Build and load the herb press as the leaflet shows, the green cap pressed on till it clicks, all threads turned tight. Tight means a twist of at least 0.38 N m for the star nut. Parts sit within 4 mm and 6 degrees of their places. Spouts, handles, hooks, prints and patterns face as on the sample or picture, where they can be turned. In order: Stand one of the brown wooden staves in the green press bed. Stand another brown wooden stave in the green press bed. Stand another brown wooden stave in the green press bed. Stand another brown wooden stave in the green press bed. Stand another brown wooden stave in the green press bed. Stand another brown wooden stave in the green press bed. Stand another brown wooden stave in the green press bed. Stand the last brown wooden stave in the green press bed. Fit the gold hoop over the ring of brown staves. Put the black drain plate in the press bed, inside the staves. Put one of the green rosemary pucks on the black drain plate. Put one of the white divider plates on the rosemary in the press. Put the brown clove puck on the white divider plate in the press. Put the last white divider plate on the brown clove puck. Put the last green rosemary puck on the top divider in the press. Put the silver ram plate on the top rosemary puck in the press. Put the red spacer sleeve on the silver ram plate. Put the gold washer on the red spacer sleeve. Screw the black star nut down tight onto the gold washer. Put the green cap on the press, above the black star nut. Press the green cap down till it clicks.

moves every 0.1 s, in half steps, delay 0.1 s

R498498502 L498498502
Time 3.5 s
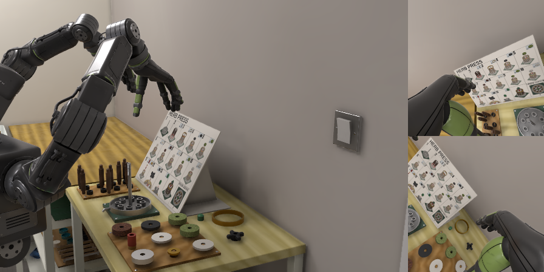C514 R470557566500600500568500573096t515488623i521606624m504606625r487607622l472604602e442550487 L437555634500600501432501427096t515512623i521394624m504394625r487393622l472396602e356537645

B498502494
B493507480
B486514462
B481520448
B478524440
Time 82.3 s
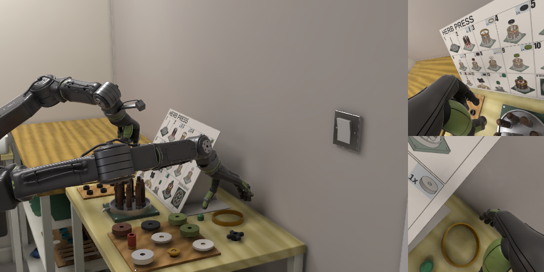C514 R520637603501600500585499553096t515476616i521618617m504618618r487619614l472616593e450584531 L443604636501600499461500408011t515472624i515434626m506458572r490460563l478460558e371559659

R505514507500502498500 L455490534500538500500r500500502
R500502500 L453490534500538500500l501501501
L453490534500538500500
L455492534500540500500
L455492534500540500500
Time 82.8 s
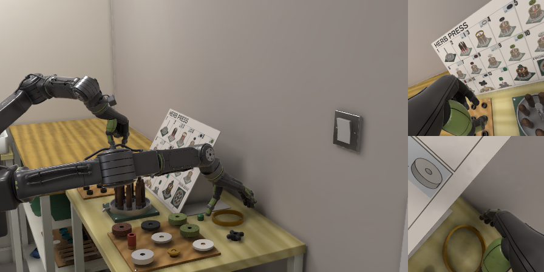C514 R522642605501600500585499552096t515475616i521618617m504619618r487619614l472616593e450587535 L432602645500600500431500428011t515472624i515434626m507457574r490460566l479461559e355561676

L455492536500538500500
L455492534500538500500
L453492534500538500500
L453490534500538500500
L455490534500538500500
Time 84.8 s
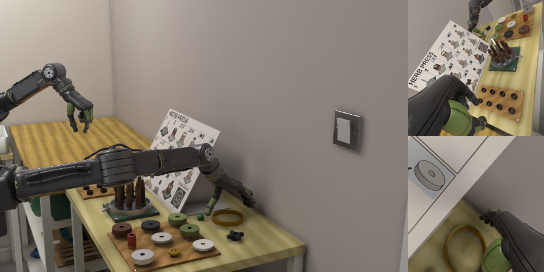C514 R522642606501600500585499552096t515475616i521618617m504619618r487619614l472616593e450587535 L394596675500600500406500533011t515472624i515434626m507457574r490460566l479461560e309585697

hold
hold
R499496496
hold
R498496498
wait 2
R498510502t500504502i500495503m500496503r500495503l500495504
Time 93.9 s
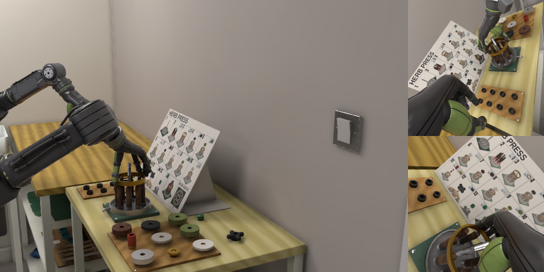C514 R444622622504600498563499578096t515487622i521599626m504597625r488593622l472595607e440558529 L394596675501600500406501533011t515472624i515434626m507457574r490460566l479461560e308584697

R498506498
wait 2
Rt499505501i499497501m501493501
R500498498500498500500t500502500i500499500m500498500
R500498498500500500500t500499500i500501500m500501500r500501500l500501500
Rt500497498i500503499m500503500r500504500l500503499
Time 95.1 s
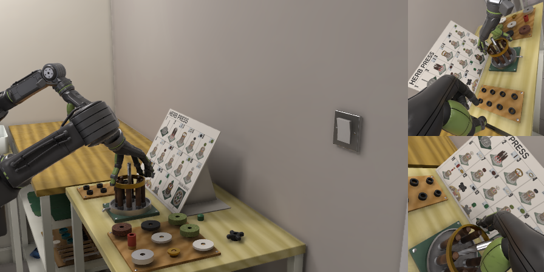C514 R444623622504600498563499578096t515477617i521606624m504612623r487611619l471608600e440559529 L394596675501600500406501533011t515472624i515434626m507457574r490460566l479461560e308584697

R539498465502492500500i500505497
R552516444502492502500i501504497
R554530428500492502500i501504497e510532427
R545534417500490502500i501504497e505536418
R536534412502490502500i500504497e500540411
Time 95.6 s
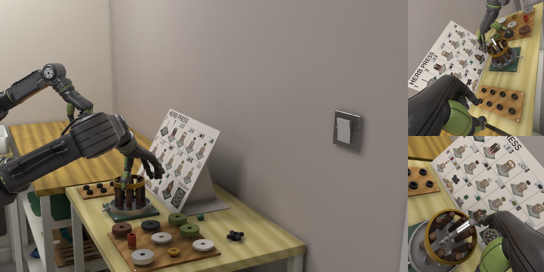C514 R455624612503600498558500581096t515481619i521609623m504614622r487614618l471611598e442564516 L394596675501600500406501533011t515472624i515434626m507457574r490460566l479461560e308584697

R530536409502492502500i500504497
R526536409500492502500i500504497
R521534416500492502500i500504497
R517530430500492500500i500504497
R512524451500494500500i500504497
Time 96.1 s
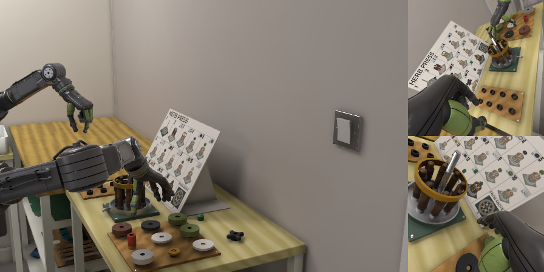C514 R463634589501600499551500586096t515481619i521609623m504614622r487614618l471611598e440576492 L394596675501600500406501533011t515472624i515434626m507457574r490460566l479461560e308584697

R506518472i500504497
R502508488i500504497
Ri500504497
R498496500500500500500i501504497
Ri501504497
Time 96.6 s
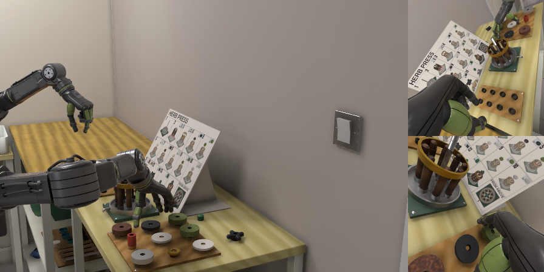C514 R465638582501600499549500587096t515481619i521609623m504614622r487614618l471611598e438580486 L394596675501600500406501533011t515472624i515434626m507457574r490460566l479461560e308584697

Ri501507496
R500498498t500500501i501505497r500498500
Rt500503502i501501499m501498501r500477503l501492505
Rt500505503i502497501m501495502r501444491l503463509
R498498500t500507503i502496501m502493503r502432460l507434490
Rt500505503m501495503r502455450l507440460
Rm501497502r501483464l502468457
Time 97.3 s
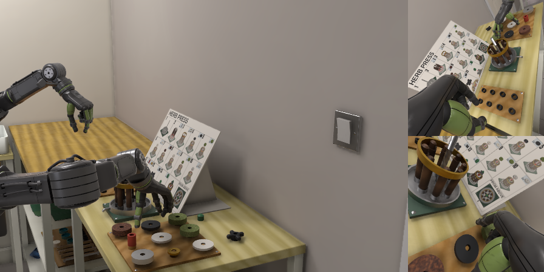C514 R465638582501600499549500587096t515485621i523604625m505609623r488556606l477571606e438580486 L394596675501600500406501533011t515472624i515434626m507457574r490460566l479461560e308584697

Rr501498488l502494475
Rr501500497l501500493
Rt500510501i501497500m500494500r500500495l501501495
R498500500t500515501i501490500m500488500l500501496
R500504500m500488500r500500497
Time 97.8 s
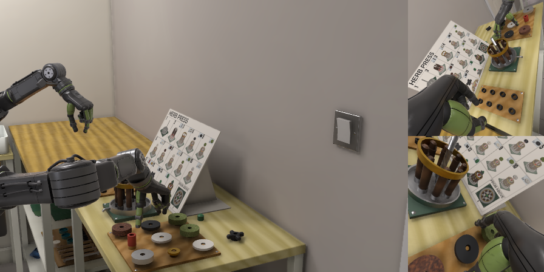C514 R465638582501600499549500587096t515490624i523600626m506605625r490540569l479538562e438580486 L394596675501600500406501533011t515472624i515434626m507457574r490460566l479461560e308584697

R500512500t500505500i500495498m500490500
R502516500498498500500t500502500i500500499m500495500
R500518500i500499500
R498516500
R498512498
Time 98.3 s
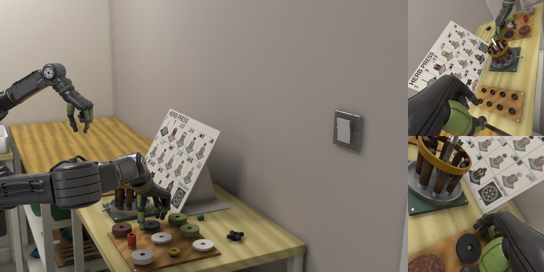C514 R466642582501600498548501588073t516503624i524591625m506591625r490540566l478539560e439581487 L394596675501600500406501533011t515472624i515434626m507457574r490460566l479461560e308584697

R498506498e500496502
R498502498
hold
hold
Rt499506500i500496500m500495500
hold
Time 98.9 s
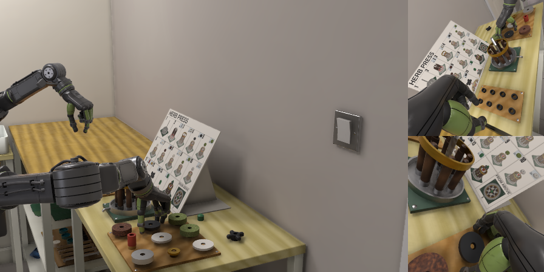C514 R466644582501600498548501588072t516503624i524590626m506591625r490540566l478539560e439581487 L394596675501600500406501533011t515472624i515434626m507457574r490460566l479461560e308584697

Ri500496500m500495500
Rt500505500i500496500m500495500
Rt500505500i500496500m500495500
Rt500505500i500496500m500495500
Rt500504500i500496500m500495500
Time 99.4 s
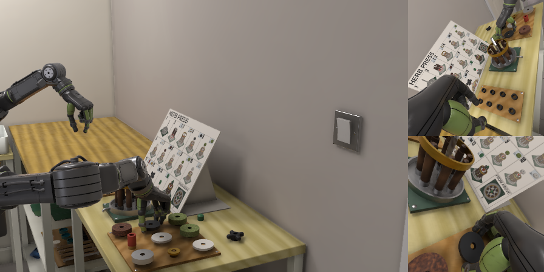C514 R466644582501600498548501588057t515511624i524584626m506583625r490540566l478539560e439581487 L394596675501600500406501533011t515472624i515434626m507457574r490460566l479461560e308584697

Rt500504500i500495500m500495500
Rt500499500i500500499m500495500
Ri500500499m500499500
Rt501506500i500498500m500498499r500500499
Rt501512499i499495500m500497499r500500497l501500497
Rt501515499i499494500m500495499
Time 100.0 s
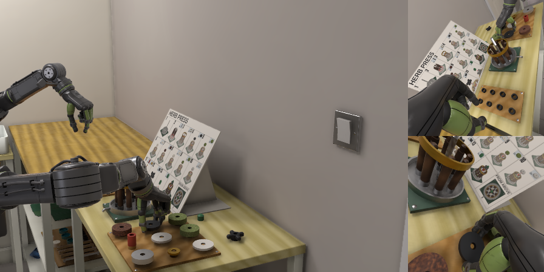C514 R466644582501600498548501588051t515513624i524581625m506577626r490540566l478539560e439581487 L394596675501600500406501533011t515472624i515434626m507457574r490460566l479461560e308584697

Rt501513498i499494499r500500497
R500496500t500513498i499492499m500492498r500500497l501500498
R498486500r500500497l501500498
R498472500r500500497l500500498
R498446500502502500500m500493499r500500497l500500498
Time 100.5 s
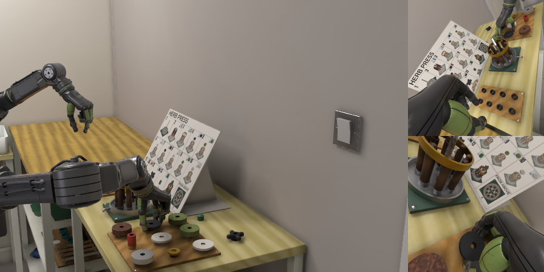C514 R466643582501600498548501588048t515515624i524580625m506577625r490540561l479539556e439581487 L394596675501600500406501533011t515472624i515434626m507457574r490460566l479461560e308584697

R498424500
R495408509500504500500i500493500r500501497l500501498
R489404523e495454522
R476414547500504500500e501444542
R463430568500504500500r499501499l500501499e506444559
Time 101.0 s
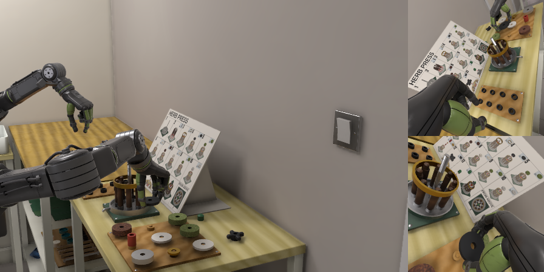C514 R465623584501600499550500587048t515515624i524580625m506577626r491541557l479540552e437574488 L394596675501600500406501533011t515472624i515434626m507457574r490460566l479461560e308584697

R455446581500504500500e507446573
R455454585500504500500e504448579
R455456585500504500500r500502499l500501499e499452583
R455458585e495454584
R455466579500504498500
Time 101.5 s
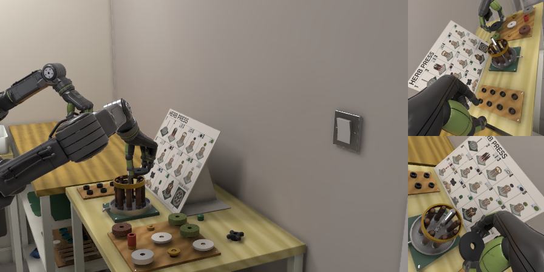C514 R453609605501600499553501585048t514515624i524580626m506577626r490542556l478541551e438560508 L394596675501600500406501533011t515472624i515434626m507457574r490460566l479461560e308584697

R461478569
R474496547502502500500
R487510523502502500500
R497510504
hold
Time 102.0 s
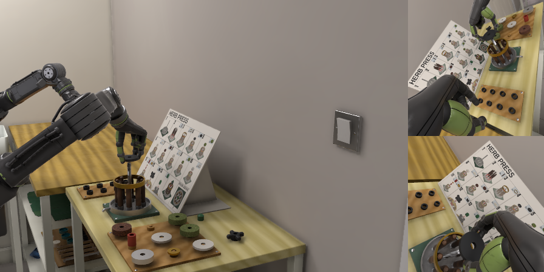C514 R445606621501600499555500583048t514515624i524580626m506577626r490543556l478542551e436553524 L394596675501600500406501533011t515472624i515434626m507457574r490460566l479461560e308584697

hold
hold
R497502496502500502500
R497506494
R499510494502500502500t502513498
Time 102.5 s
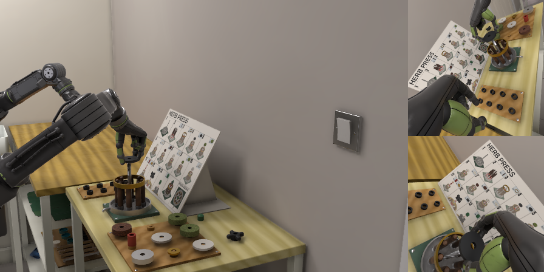C514 R445607621501600499556500583048t514515624i524580626m506577626r490543556l478542551e437554523 L394596675501600500406501533011t515472624i515434626m507457574r490460566l479461560e308584697

R499514496
R499520496
R498528498
R498536498
R498540498e505508505
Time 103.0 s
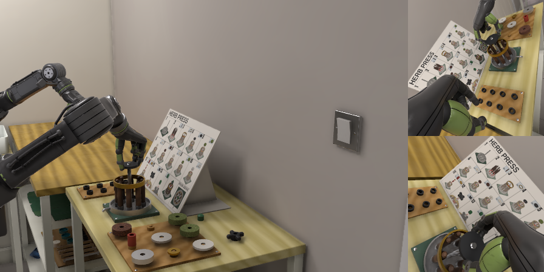C514 R444612621500600500556500583048t515515624i524580626m506577626r490543556l478542551e438556523 L394596675501600500406501533011t515472624i515434626m507457574r490460566l479461560e308584697

R499536496e503506504
R498526498
R499512496
R498502498
hold
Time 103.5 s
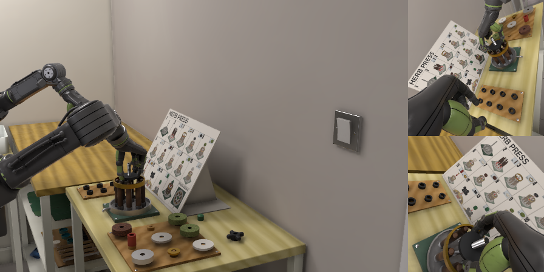C514 R444620621500600500556500583048t515515624i524580626m506577626r490543556l478542551e439558524 L394596675501600500406501533011t515472624i515434626m507457574r490460566l479461560e308584697

hold
hold
hold
Rt500510499i499495499m500495499
Rt500503500i500498500m500498500
Rt500499500i500501500m500501500
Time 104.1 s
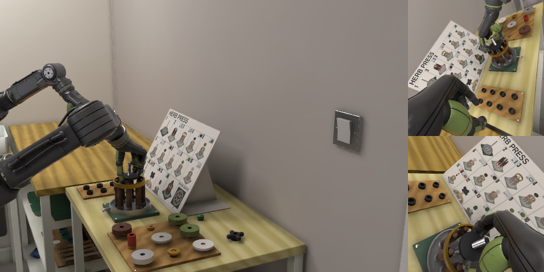C514 R444620621500600500556500583049t515515624i524580625m506577626r490543556l478542551e439558524 L394596675501600500406501533011t515472624i515434626m507457574r490460566l479461560e308584697

R501496496t500497500i500503500m500503500
R501486496t500495500i500505500m500505500
R503472494t500486500i500514500m500516500r500498504l500498504
R518468484500504500500t500489500i500510500m500513500r500499504l500499503
R538476469500508500500m500508499r500498507l501498505
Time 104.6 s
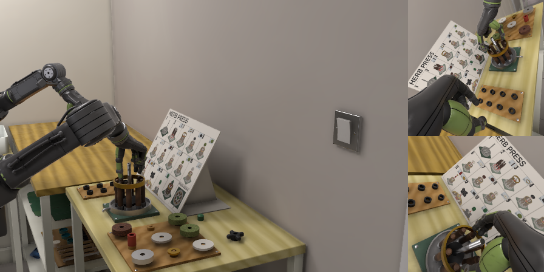C514 R445617620500600500556500583070t515504625i525591626m506589626r490542558l478541553e439557523 L394596675501600500406501533011t515472624i515434626m507457574r490460566l479461560e308584697

R559504453500510500500i499500500r500500504l500500503
R574532441500510500500r500500503l500500503e510526453
R581546436498508500500r500500502l500500502
R579546438498508498500r500500502
R577548437498510498500l501500501
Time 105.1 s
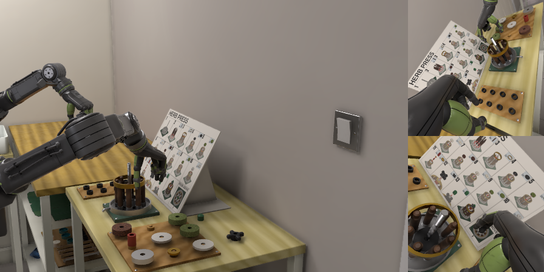C514 R463622607500600499562501578077t515501624i524592626m506592625r490541564l478540558e441562513 L394596675501600500406501533011t515472624i515434626m507457574r490460566l479461560e308584697

R577546437500510500500r500500502l501500501
R572544441500508500500r500499501
R563542448500508498500r500499501l500499501e503526476
R545532464
R525520479500504500500
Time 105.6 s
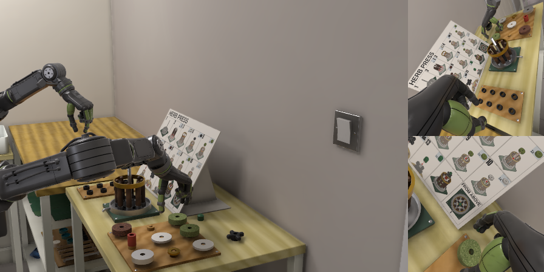C514 R482634593500600499569501573077t515501624i524592626m506592625r490540566l479539559e443572503 L394596675501600500406501533011t515472624i515434626m507457574r490460566l479461560e308584697

R509510491498502500500
hold
hold
hold
hold
R498508502502500500500t500506500i500496500m500495500
